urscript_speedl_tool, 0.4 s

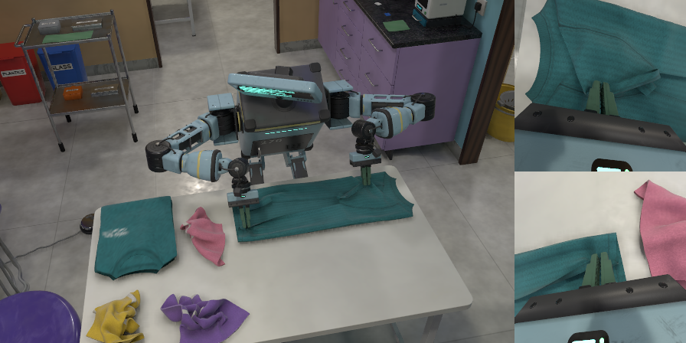R -101 1330 1254, 9 82 -56, -99 0 -15, 5. L 365 1318 1447, 7 91 -41, -99 0 -17, 4. Base. Camera 2172, -3 65 76, 100 5 0

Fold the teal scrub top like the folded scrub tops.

speedl(in_tool([-0.001, 0.010, 0.000, 0.00, 0.00, 0.00]), a=5) # right
rq_move(203) # right
speedl(in_tool([0.000, 0.000, 0.000, -0.01, 0.00, 0.02]), a=5) # left
rq_move(203) # left
set_base([0.000, 0.000, 0.000])
